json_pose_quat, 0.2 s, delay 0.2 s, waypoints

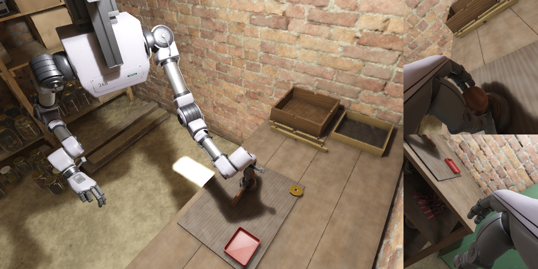R 292 -278 141, 35 -6 -93, 82 51 28, 68, tips 15 5 125, 24 89 126, 5 88 125, -11 40 66, -27 37 60. L 506 359 99, -1 -1 -100, 58 -81 0, 56, tips 16 -11 124, 24 -82 125, 5 -82 125, -11 -40 65, -27 -38 58. Base. Camera 1040 -136 982, -67 34 -66, 51 86 -8
{"right": {"position": [0.292, -0.278, 0.141], "rotation": [0.170, 0.493, 0.851, 0.063], "gripper": 0.068, "thumb": [0.015, 0.005, 0.125], "index": [0.024, 0.089, 0.126], "middle": [0.005, 0.088, 0.125], "ring": [-0.011, 0.040, 0.066], "little": [-0.027, 0.037, 0.060]}, "left": {"position": [0.506, 0.359, 0.099], "rotation": [0.002, 0.952, 0.307, -0.004], "gripper": 0.056, "thumb": [0.016, -0.011, 0.124], "index": [0.024, -0.082, 0.125], "middle": [0.005, -0.082, 0.125], "ring": [-0.011, -0.040, 0.065], "little": [-0.027, -0.038, 0.058]}, "base": [0.000, 0.000, 0.000]}

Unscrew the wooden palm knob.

{"right": {"gripper": 0.069, "thumb": [0.015, 0.005, 0.124], "little": [-0.027, 0.037, 0.059]}, "left": {"position": [0.506, 0.358, 0.099], "rotation": [0.002, 0.991, -0.134, 0.001], "gripper": 0.055, "thumb": [0.016, -0.012, 0.124], "index": [0.023, -0.082, 0.125], "ring": [-0.011, -0.040, 0.066], "little": [-0.027, -0.037, 0.060]}}
